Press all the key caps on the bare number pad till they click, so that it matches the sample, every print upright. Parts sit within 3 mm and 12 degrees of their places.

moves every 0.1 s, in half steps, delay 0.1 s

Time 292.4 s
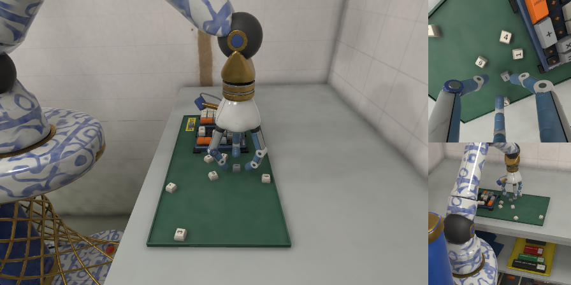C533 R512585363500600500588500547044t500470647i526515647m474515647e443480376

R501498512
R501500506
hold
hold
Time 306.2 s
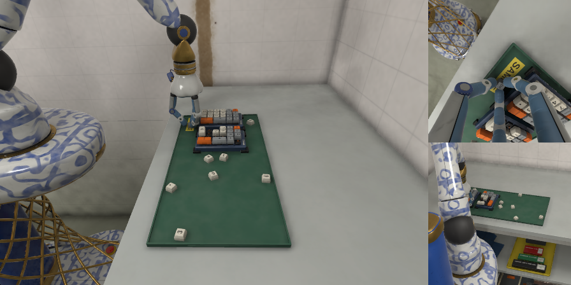C533 R480590419500600500599500514014t500486646i514508647m487507648e425470403

Rt500505500i500500499
Rt500505500
Rt500502499i496498499m505497498
Rt500502498i494497498m507496497
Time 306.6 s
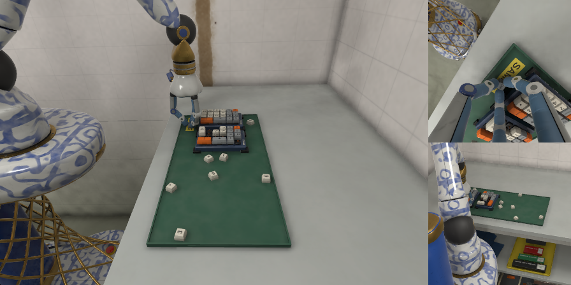C533 R480591419500600500599500514012t500491647i515508647m486508647e425470403

Rt500502498i493497498m508496497
hold
Rt500503499i495498498m506498498
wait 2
R500496500
R500490500
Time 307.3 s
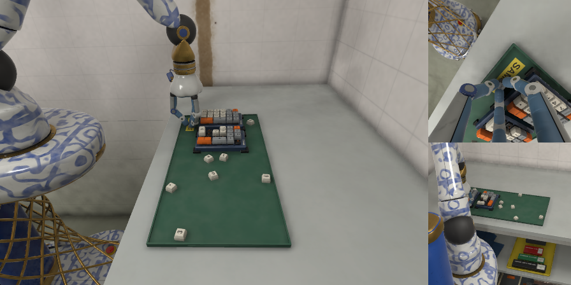C533 R480590419500600500599500514010t500491646i513507647m487507647e425470403

R500482500
R500474500
R501470498
R505470495
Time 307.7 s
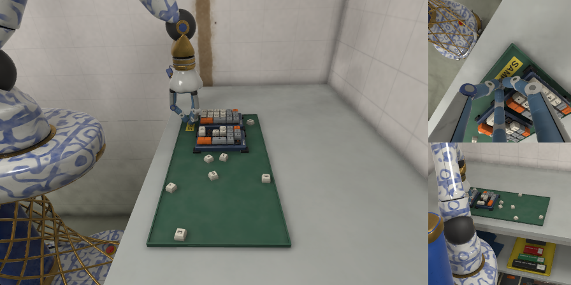C533 R480586419500600500599500514010t500491646i513507647m487507647e422468401

R511476487500502500500
R524482478
R537490466500504500500
R549498455500508500500
